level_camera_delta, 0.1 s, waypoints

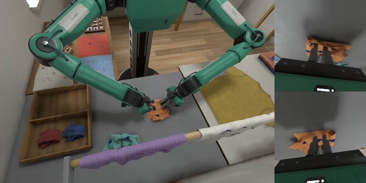R 97 700 324, 55 82 13, -23 0 97, 14. L 176 699 344, -56 82 -13, 24 1 -97, 15. Base. Camera 719, 2 85 52, 100 -3 0

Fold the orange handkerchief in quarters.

R500500499500500500501 L500500501500500500499 B500500500
